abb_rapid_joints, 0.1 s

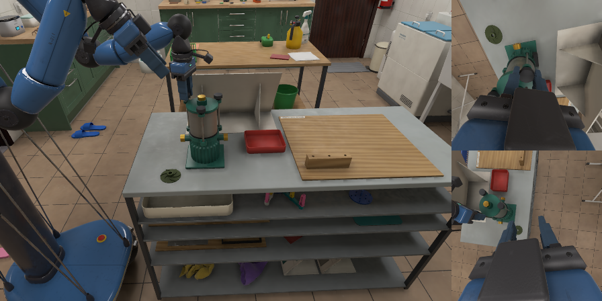R joints -18 23 123 0 -110 0, 569 -61 450, 54 17 -82, 30 -95 0, 49. L joints -3 27 84 0 -111 164, 584 191 262, -1 0 -100, 32 95 0, 30. Torso joints 831. Base. Camera 729 -718 682, -1 80 -59, 100 0 -1
T_ROB_R: MoveAbsJ [-17.7,22.6,122.6,-0.3,-110.4,0.1], vmax, fine, tool0;
T_ROB_R: g_MoveTo 48.5;
T_ROB_L: MoveAbsJ [-2.8,26.7,84.1,0.1,-111.1,164.1], vmax, fine, tool0;
T_ROB_L: g_MoveTo 30.3;
Set_torso [830.7];
Set_base [0.0,0.0,0.0];

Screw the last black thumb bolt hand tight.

T_ROB_L: MoveAbsJ [-2.8,26.8,84.0,0.0,-111.2,147.3], vmax, fine, tool0;
T_ROB_L: g_MoveTo 0.3;
